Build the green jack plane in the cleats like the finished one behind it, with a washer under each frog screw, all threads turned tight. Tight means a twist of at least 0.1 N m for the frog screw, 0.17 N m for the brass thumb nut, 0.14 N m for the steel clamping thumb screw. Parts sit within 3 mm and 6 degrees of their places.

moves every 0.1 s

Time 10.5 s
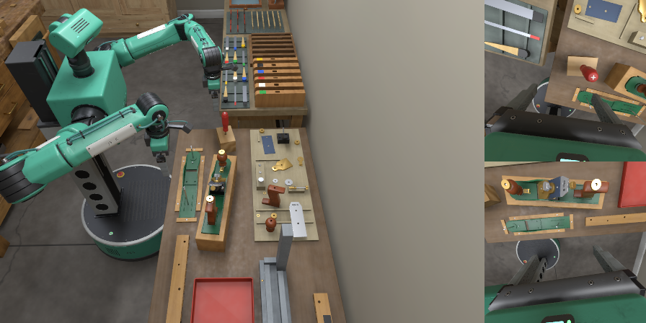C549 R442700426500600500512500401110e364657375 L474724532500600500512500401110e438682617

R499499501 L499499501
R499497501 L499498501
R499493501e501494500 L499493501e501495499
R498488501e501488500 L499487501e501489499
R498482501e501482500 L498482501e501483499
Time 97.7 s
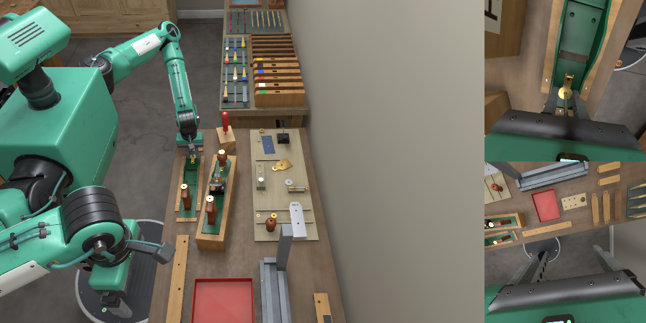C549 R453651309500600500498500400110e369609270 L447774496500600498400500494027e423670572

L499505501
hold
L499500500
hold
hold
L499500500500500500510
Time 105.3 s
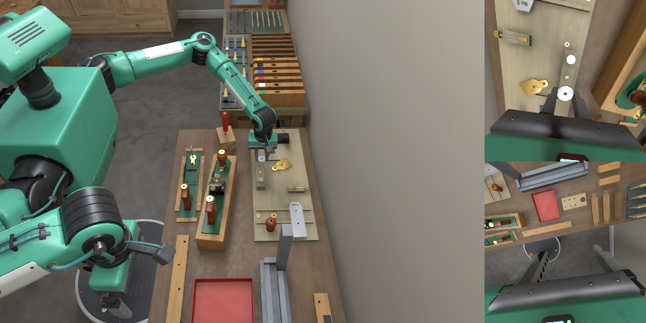C549 R453651309500600500498500400110e369609270 L520748471500600500400500498030e463663538

L442500520e472495537
L441499520
L441500520
L442499520
L441500521e466498529
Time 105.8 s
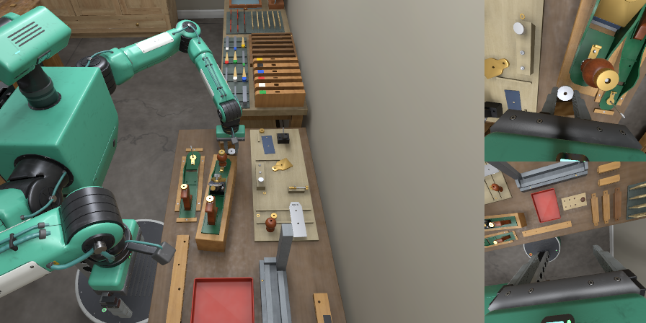C549 R453651309500600500498500400110e369609270 L489749481500600500400500498030e446661557

L442499520
L443499519
L444500519500500500500
L450500517
L458501515
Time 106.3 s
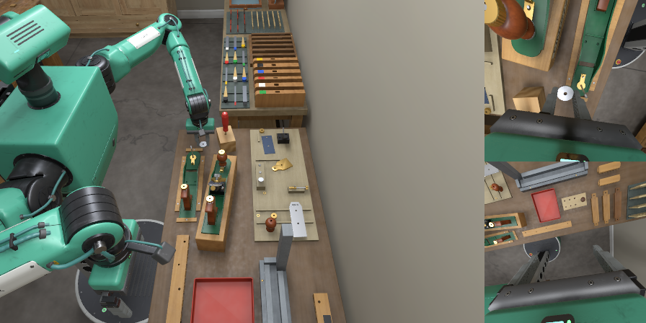C549 R453651309500600500498500400110e369609269 L459749492500600500400500498030e425662572

L475505509
L489509504
L497507500
hold
hold
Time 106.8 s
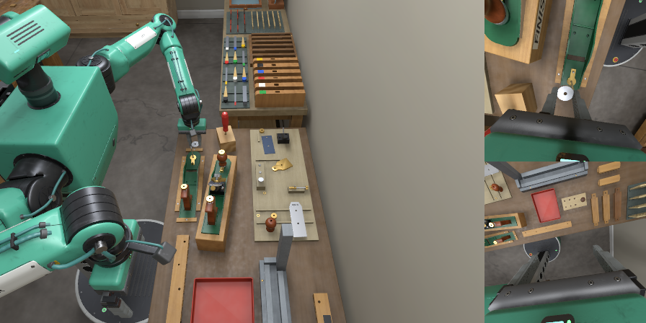C549 R453651309500600500498500400110e369609269 L453752494500600500400500498030e420663574

hold
hold
hold
L500500500
L500500499
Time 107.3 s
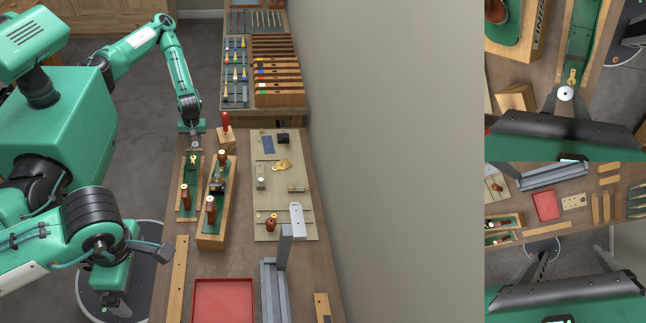C549 R453651309500600500498500400110e369609269 L453752494500600500400500498030e420663574

hold
hold
hold
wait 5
L490502504
L483505508
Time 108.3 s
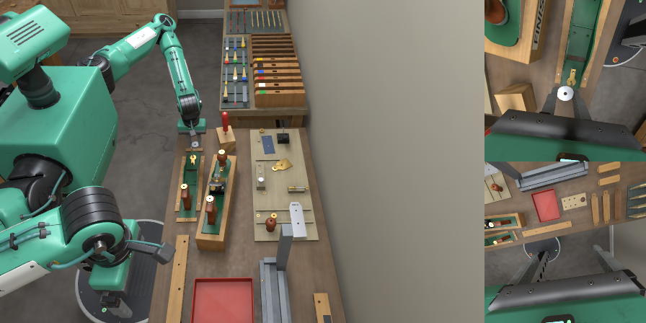C549 R453651309500600500498500400110e369609269 L451752494500600500400500498030e419663574

L485507507499500499500
L492507504e496498502
L497505501e502498500
L500501500
hold
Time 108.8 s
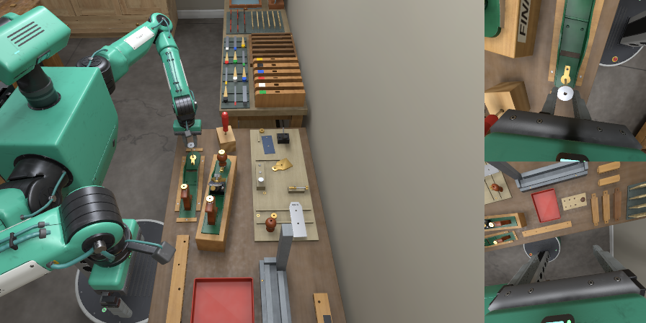C549 R453651309500600500498500400110e369609270 L447755496500600499400500498030e416663576

hold
hold
hold
L499501500
L499502500
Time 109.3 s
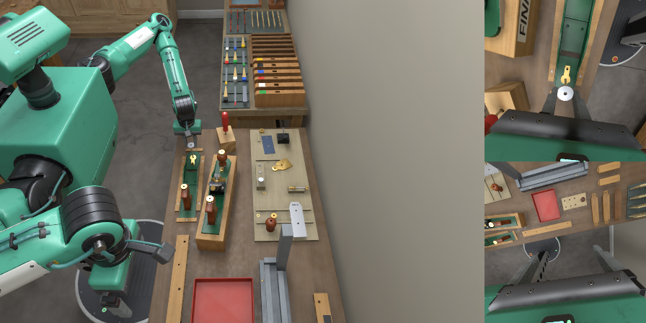C549 R453651309500600500498500400110e369609270 L447755496500600499400500498030e416663576

L499503500
L499503500
hold
hold
hold
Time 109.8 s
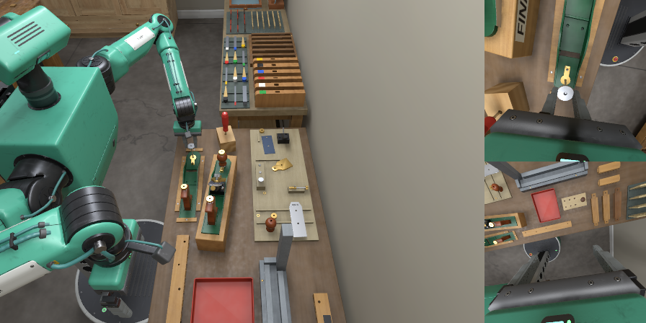C549 R453651309500600500498500400110e369609270 L447757496500600499400500499030e416664575

L499510500
L499521500
L500527500
L499528500
L499526501
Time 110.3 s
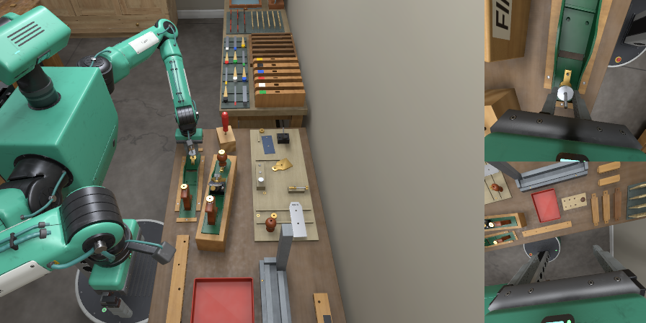C549 R453651309500600500498500400110e369609270 L447769496500600499400500499030e421668573

L499522501
L499514500
L499507500
L499502500
hold
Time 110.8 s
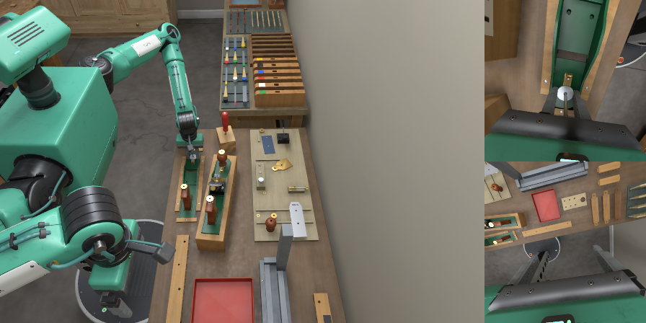C549 R453651309500600500498500400110e369609270 L447775496500600499400500499030e423671572

hold
L500500500500500500510
hold
hold
hold
L499492500
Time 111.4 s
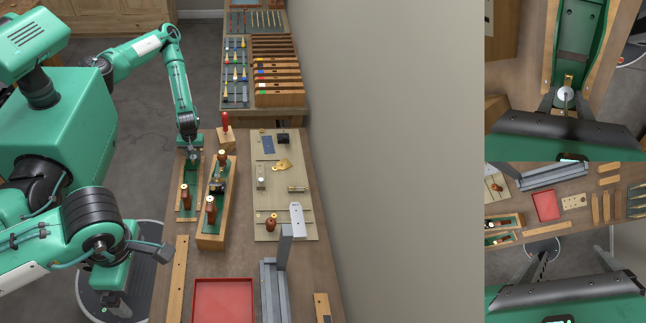C549 R453651309500600500498500400110e369609270 L447775496500600499400500499040e423671572

L499480501
L499465501e490483506
L501452501
L507451503
L518460505
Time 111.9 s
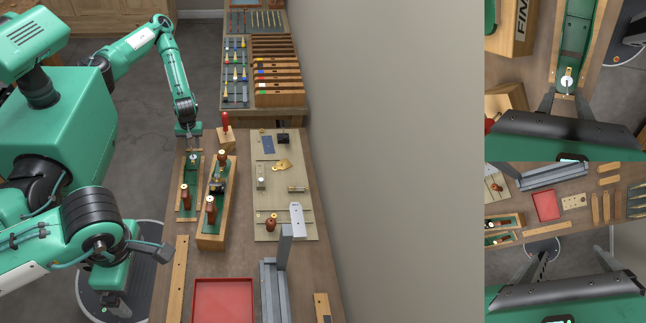C549 R453651309500600500498500400110e369609270 L449756497501600499400501498040e416663575

L532472508
L545485511
L553493513500500500493
L557497514e525495489
L558497514e526495488
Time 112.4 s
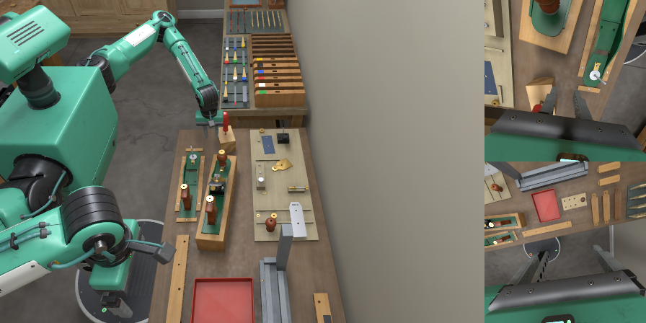C549 R453651309500600500498500400110e369609270 L473748503500600499400500498033e422659573

L557497514e528495486
L556497514
L557497515
L558497515501500500500
L558498514
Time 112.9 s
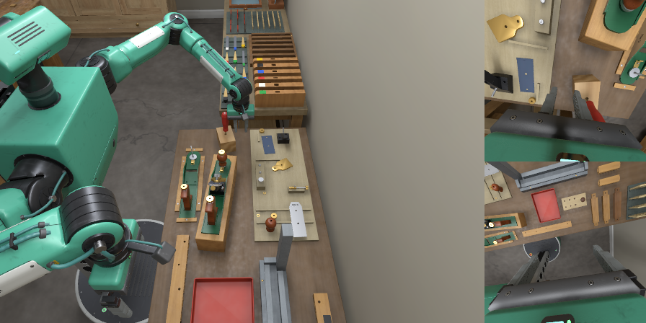C549 R453651309500600500498500400110e369609270 L505746510500600499400500499033e437658565

L557498514e533502475
L556497514e531501474
L557497514e531505471
L558498514e534508465
L554498513
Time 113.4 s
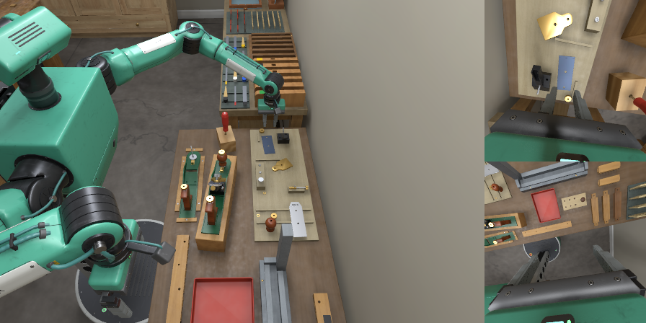C549 R453651309500600500498500400110e369609270 L537745518499600499400499499033e454661550

L547498512
L532502509
L515508505
L503509502
hold
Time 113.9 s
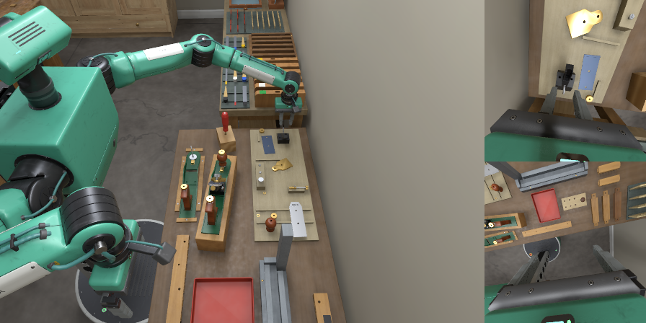C549 R453651309500600500498500400110e369609269 L552747522499600500400499499033e464666537

hold
hold
hold
hold
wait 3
L498507500
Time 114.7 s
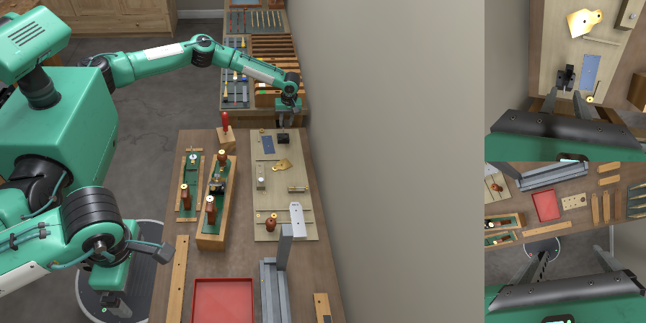C549 R453651309500600500498500400110e369609269 L552748522500600500400500499033e464666537

L498516500
L498519500
L498519501
L498519501
L499518500e504511490
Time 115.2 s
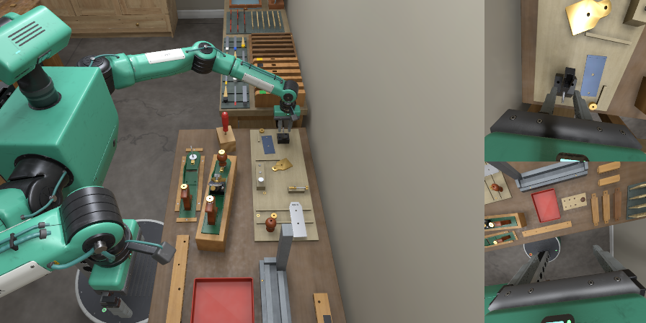C549 R453651309500600500498500400110e369609269 L551759522500600500400500498033e464672535

L499517499e506510489
L499516500e504510490
L499511500
L499505500
L499501500
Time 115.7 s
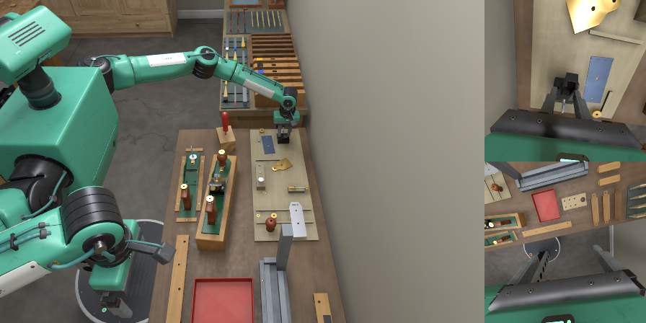C549 R453651309500600500498500400110e369609269 L552765522500600500400500499033e465675532

L498500501
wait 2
L499499500
hold
L499499500500500500467
hold
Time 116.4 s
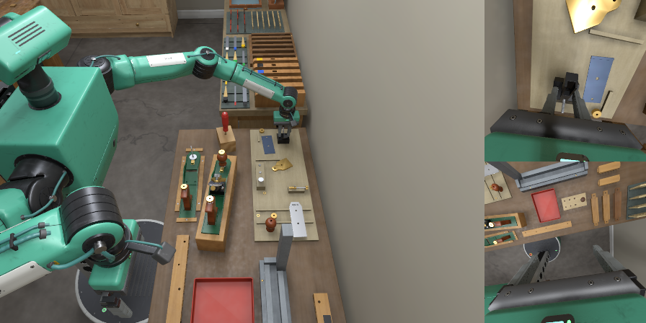C549 R453651309500600500498500400110e369609270 L552765522500600500400500499019e465676532

hold
hold
L499495500500498500500
L499489499500496500500
L501486499500492500500
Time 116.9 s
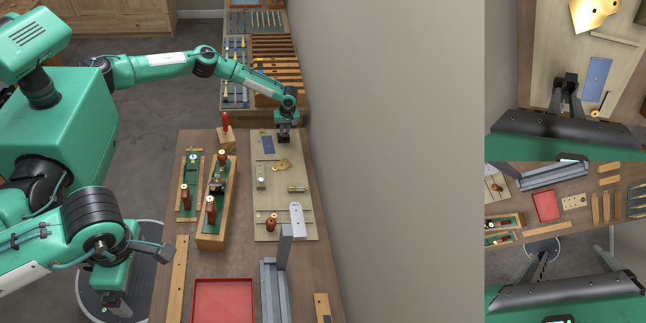C549 R453651309500600500498500400110e369609270 L552763521500600500400500494017e465675533

L502489498500485500500
L502496497500486500500
L501503498500493500500
L499505500
hold
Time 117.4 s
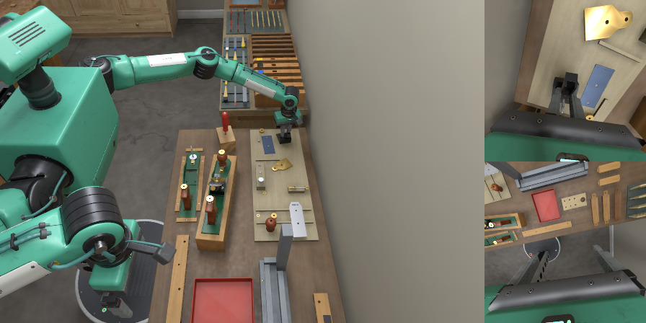C549 R453651309500600500498500400110e369609270 L553764521499600500402499479017e466675531

hold
hold
L499498500
L499499500
L499501500
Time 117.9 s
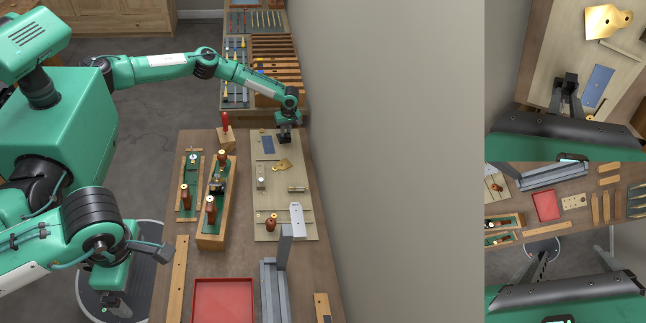C549 R453651309500600500498500400110e369609269 L553764521499600500402499479017e466675531

L499502500
L498502500
L498501500
hold
L499499500
hold
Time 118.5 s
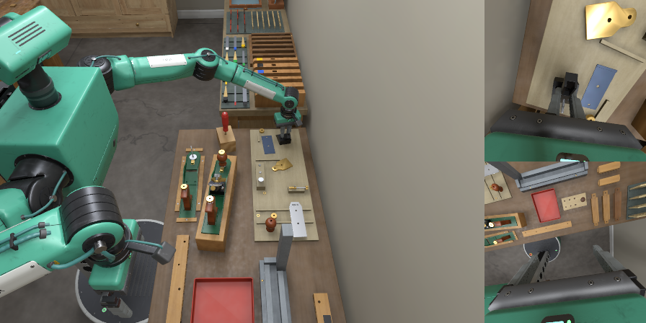C549 R453651309500600500498500400110e369609269 L553765521500600500402500479017e466676530

hold
L499499500500499500510
L499499500500499500508
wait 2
L498493500
L498480500e499487505
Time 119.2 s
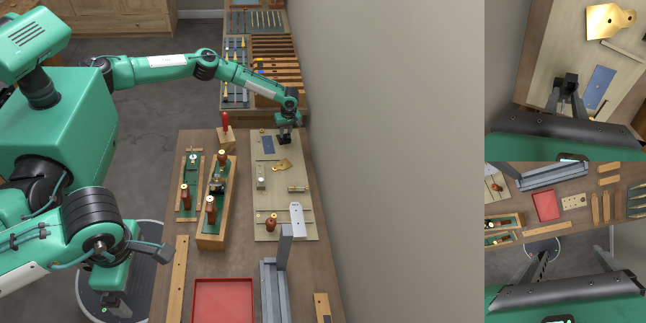C549 R453651309500600500498500400110e369609269 L553764521499600500402499478025e466676530

L498465499e499478509
L498455496e498474510
L495458484500501500500
L492472469
L489487455500501500495
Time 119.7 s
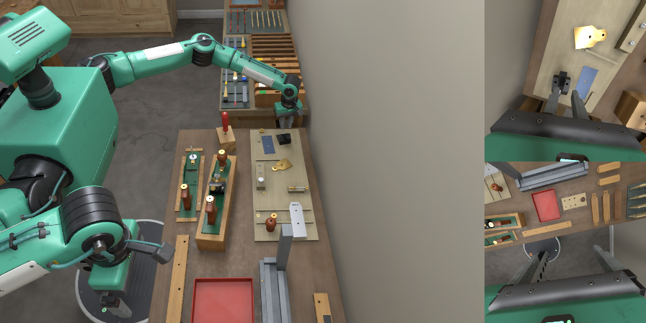C549 R453651309500600500498500400110e369609270 L551746513500600500402500479025e465664536

L487497447500502500500e505494491
L485503442e508497486
L484504440e512500481
L485504442500501500500e510501480
L485503442499502500500e512502477
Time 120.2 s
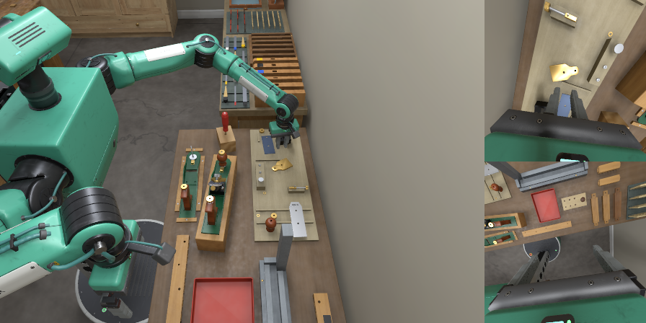C549 R453651309500600500498500400110e369609269 L544747483500600501402500481020e469662529

L485503441499502500500e513502473
L485505443e513505471
L486503442500502500500e512504469
L484504442e512506466
L485502442499501500500e512504463
